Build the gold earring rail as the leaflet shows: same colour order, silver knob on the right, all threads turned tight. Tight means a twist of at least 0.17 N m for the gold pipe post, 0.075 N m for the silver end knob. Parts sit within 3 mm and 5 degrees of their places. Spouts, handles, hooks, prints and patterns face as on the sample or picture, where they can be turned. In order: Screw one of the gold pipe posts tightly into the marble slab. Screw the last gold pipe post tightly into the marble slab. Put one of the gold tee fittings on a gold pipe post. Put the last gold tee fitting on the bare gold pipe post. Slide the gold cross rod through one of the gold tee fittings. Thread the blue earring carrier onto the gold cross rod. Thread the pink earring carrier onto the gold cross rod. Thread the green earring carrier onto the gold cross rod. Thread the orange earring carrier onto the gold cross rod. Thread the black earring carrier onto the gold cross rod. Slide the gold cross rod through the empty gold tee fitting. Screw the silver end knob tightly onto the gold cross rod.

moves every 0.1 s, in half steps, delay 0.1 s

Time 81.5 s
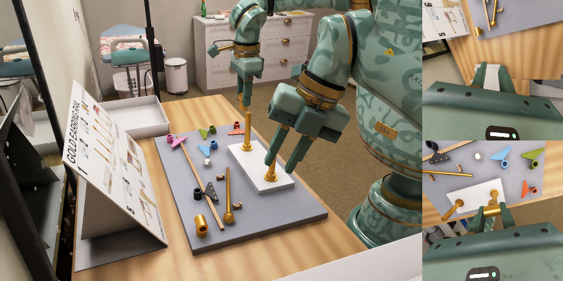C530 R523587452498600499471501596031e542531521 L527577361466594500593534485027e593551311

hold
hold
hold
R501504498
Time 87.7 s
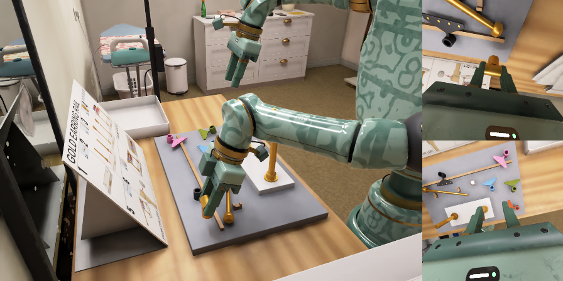C530 R513577462469595496471495596041e552525534 L495614377464593492525501403031e578558344

L582436579499520497500
L583438582501522498500
L583440580501522498500
L585442581501520498500
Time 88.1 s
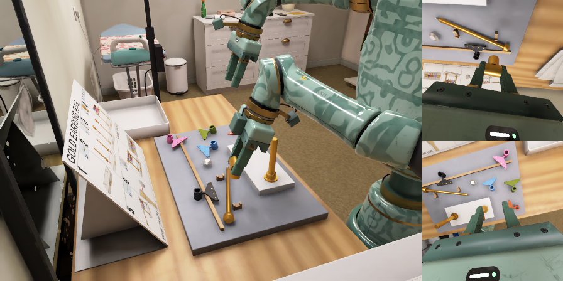C530 R513577462469595496471495596041e552525534 L513599394463593497510501400031e580559341

L584446583498520499500
L580456579498518499500
L563478562500512500500
L546500542501506498500
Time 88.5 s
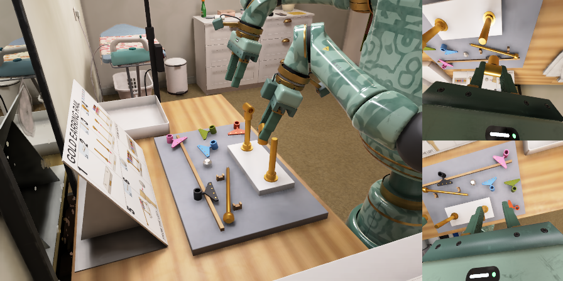C530 R513577462469595496471495596041e552525534 L530588410463593501496500400031e577556345

L524506523
hold
hold
hold
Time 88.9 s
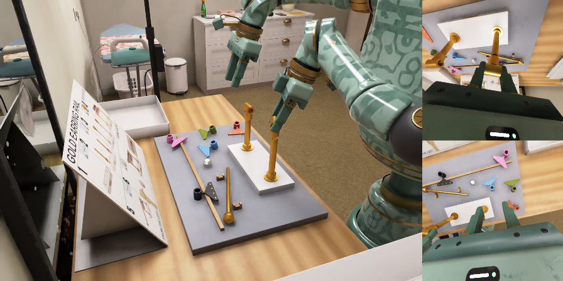C530 R513577462469595496471495596041e552525534 L536588416464593503493500400031e576556348

L504506497
L504510497
L504512497
L503510499
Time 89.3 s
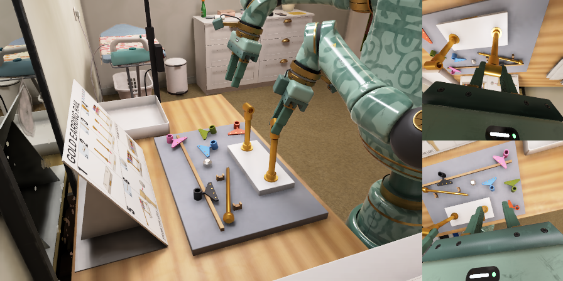C530 R513577462469595496471495596041e552525534 L536589416464593503493500400031e577557348

L502516501
L502524501
L500524500
L500518500
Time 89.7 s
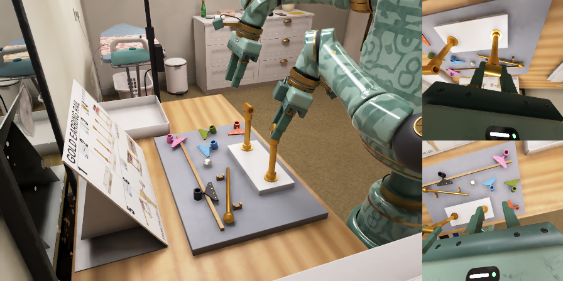C530 R513577462469595496471495596041e552525534 L536594416464593503493500400031e578559348

L500508500
hold
hold
L502502501500502500510
hold
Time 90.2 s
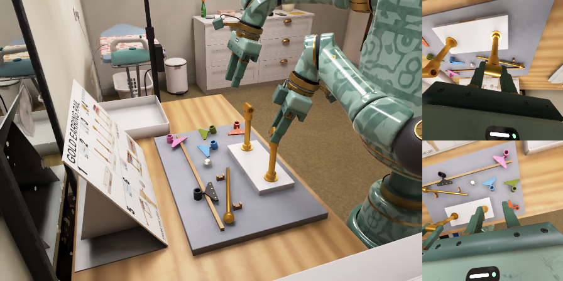C530 R513577462469595496471495596041e552525534 L536595416464593503493500400031e579560348

hold
hold
L505486498
L512466497
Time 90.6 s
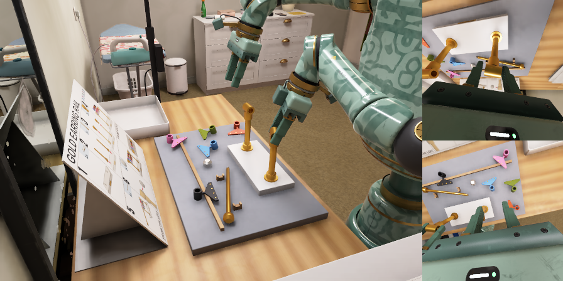C530 R513577462469595496471495596041e552525534 L537595416464593503492500400041e579561347

L519448498503498499500
L520440496503496499500
L498446486509478495500
L463464471521448488500e491476487
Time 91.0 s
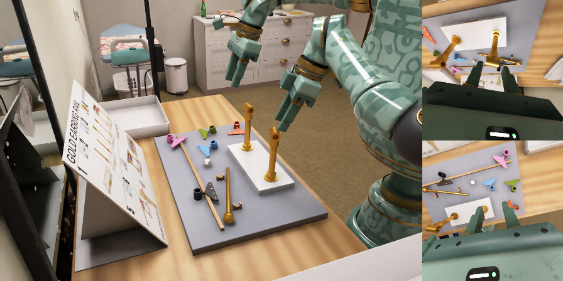C530 R513577462469595496471495596041e552525534 L540585415464593504495502400041e576555346

L439502461533422483483e503504488
L430546462536406480500e516528494
L432578462535398477500e520540505
L434590466534396476500e519540516
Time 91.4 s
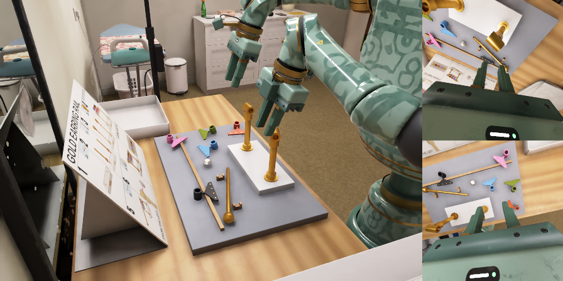C530 R513577462469595496471495596041e552525534 L529586409472596507544519412024e576554343

L439596470530396475500e514534527
L442596472526398475500
L453588477519418480500
L467570486510450489500
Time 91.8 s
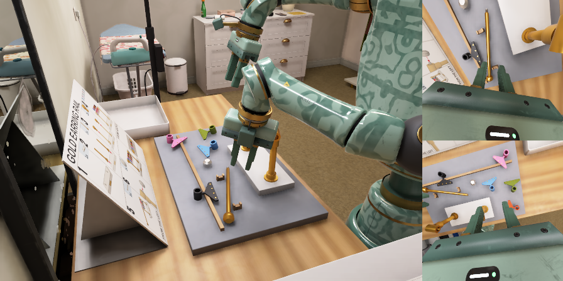C530 R513577462469595496471495596041e552525534 L514608401486598512596517479024e579561349

L482546496504476495500
L494520499
hold
L500500500
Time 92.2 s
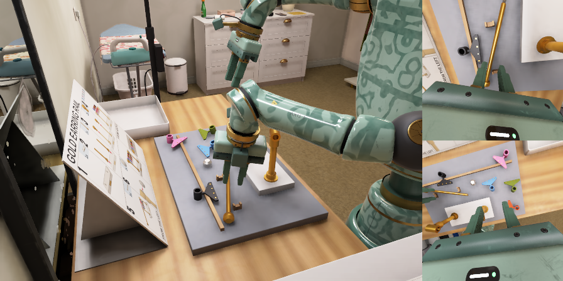C530 R513577462469595496471495596041e552525534 L511616400487598513599513496024e579562354

hold
hold
L496514505
L492532507499500502500
L492544507
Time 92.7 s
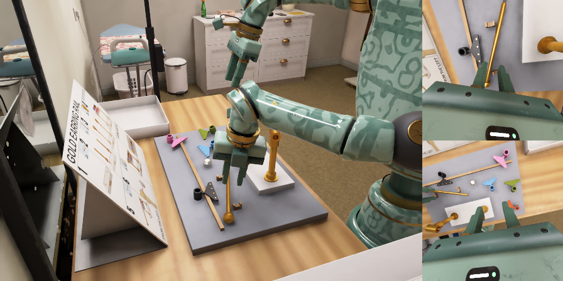C530 R513577462469595496471495596041e552525534 L511616400487598513599514496024e579562354

L495546506
L495538506
L496530505
L499516502
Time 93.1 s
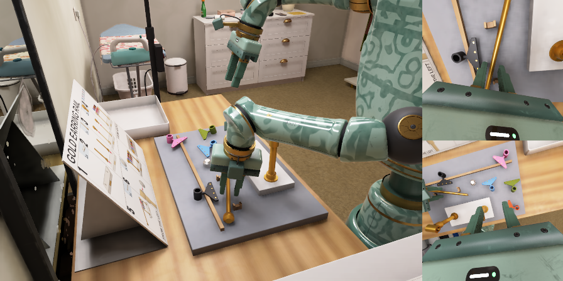C530 R513577462469595496471495596041e552525534 L509625402487598513599514495024e579562360

hold
hold
L500500500
L500500500500500500476
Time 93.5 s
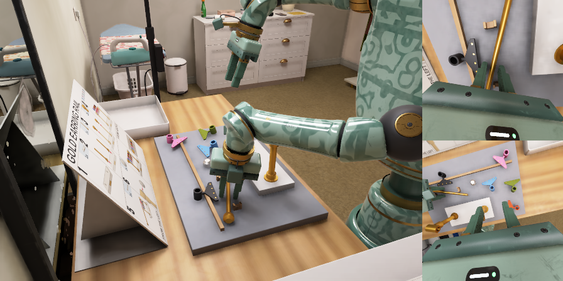C530 R513577462469595496471495596041e552525534 L508628402486598513599514495024e579562361

hold
hold
hold
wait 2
L500476500
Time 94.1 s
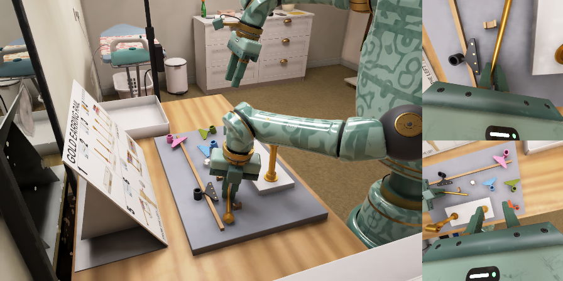C530 R513577462469595496471495596041e552525534 L508628402486598513599514495010e579562361

L502456501499496502500
L504462500501478507500
L508482502503460512500
L508500502504452515500
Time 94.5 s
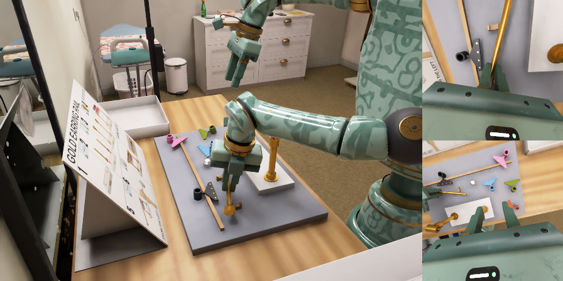C530 R513577462469595496471495596041e552525534 L508622402483598512599517502010e579563358

L506506501504456515500
L504506502504472511500
hold
hold
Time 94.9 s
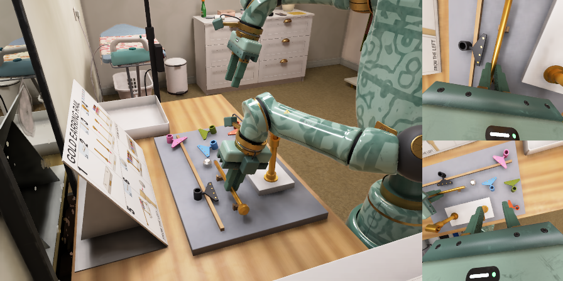C530 R513577462469595496471495596041e552525534 L510623403471595508592525531010e584568355

hold
L503506499500502500500
L503512499498504499500
L503516499
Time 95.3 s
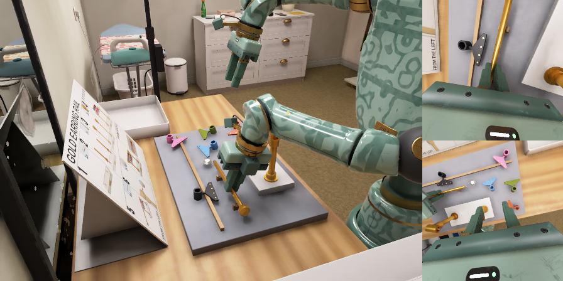C530 R513577462469595496471495596041e552525534 L510624402471595508592526530010e584569354

L500514500
L500510500
hold
L503500499
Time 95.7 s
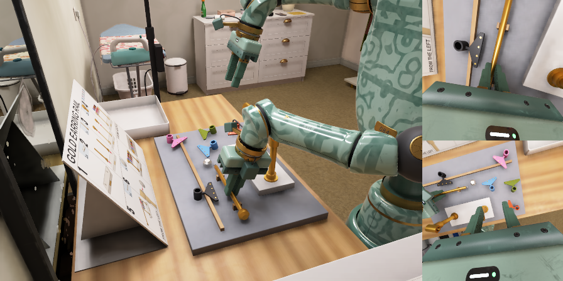C530 R513577462469595496471495596041e552525534 L510626403471595508592525529010e584569355

hold
L501500498499500502512
hold
L502498501500500500500
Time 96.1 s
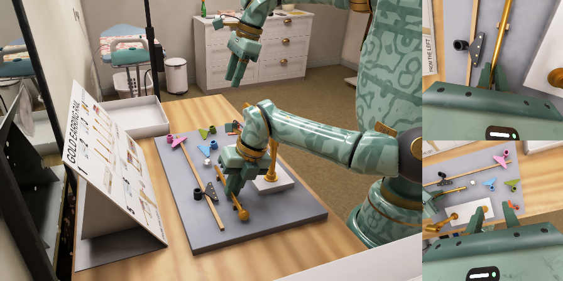C530 R513577462469595496471495596041e552525534 L510627402471595507592526529022e584569355

hold
R498504499501500498500
R487528498501498494500
R474556494504494487503 L501496498
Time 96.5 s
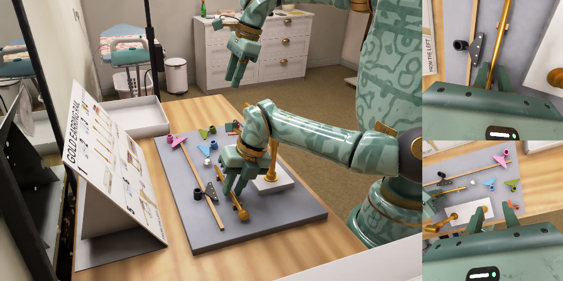C530 R513578462470595496471495595041e552526533 L510626403471595507592526529022e584569355

R461584492507490477500 L506478496
R455602492509486467500 L513456495
R455610492509482462500 L518444491503500499500
R461608492508484464500 L520446481507500499526
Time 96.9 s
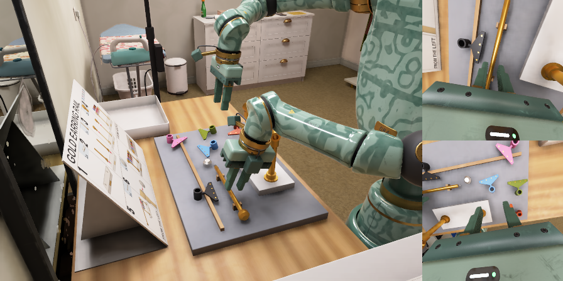C530 R504596461490599500462496592044e545532526 L512620402471595508592526529022e585569353

R476588495505488476500 L522458451527502495500
R490564497502492487500 L526474419546504491500
R498534499 L526486399557506488500
R501512498501500498500 L522496400557508488500
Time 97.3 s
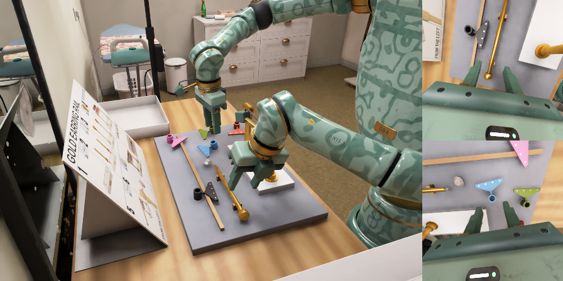C530 R500614460506600503454500589044e539539514 L517613390475592530593515533048e590571339

L512510424545506490500
L506522456528502493500
R499498502499500502500 L502516483
L502506496
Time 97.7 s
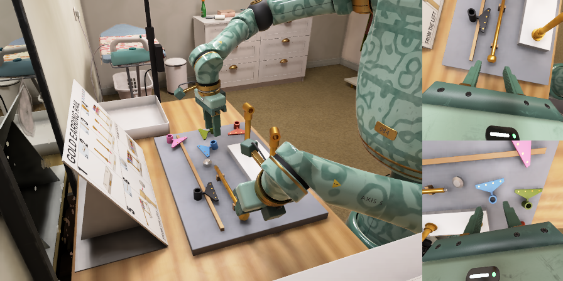C530 R500614459507600503455500589044e539540513 L519615376481582555595500532048e599573327

L503500499500500500500
hold
hold
L495514511
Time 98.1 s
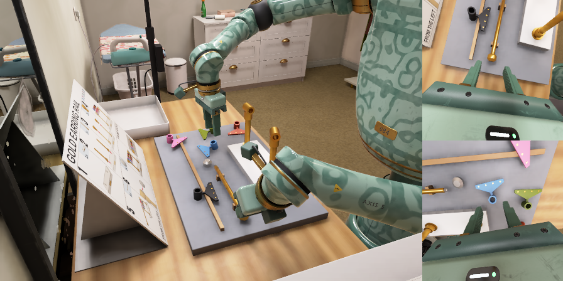C530 R499614459506600503455500589044e539540513 L519616376481581555595500532048e600574327

L489530523500502500500
L488540530
L490542531
L494538526498500499500
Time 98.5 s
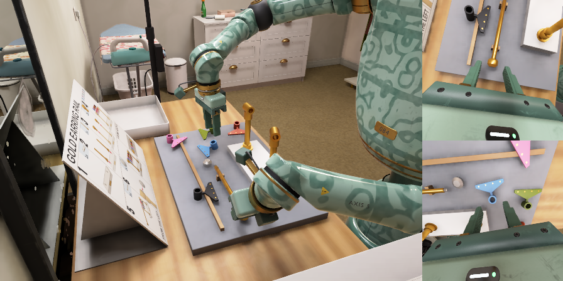C530 R499614460506600503455500589044e539540513 L517622380482581555595500531048e597575331

L495530520
L497516512
hold
hold
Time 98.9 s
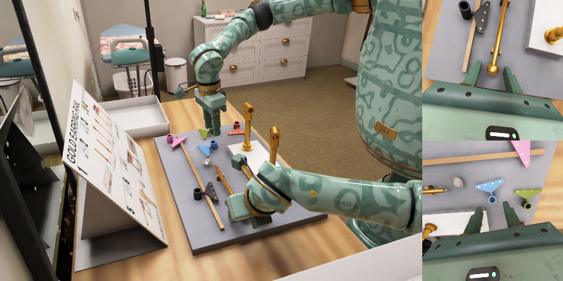C530 R499614460506600503455500589044e539540513 L516627384483582555595500531048e596575336

hold
L500500500500500500460
L500500500500500500460
L500498500500500500460
L500498500500500500490
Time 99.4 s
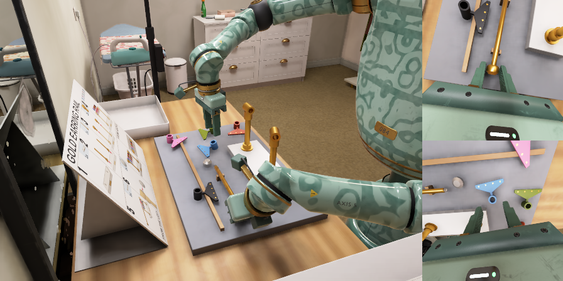C530 R499614460506600503455500589044e539540513 L516628384483582555595500531025e596576337

L500498500500500500490
L500498500502500501490
hold
hold
hold
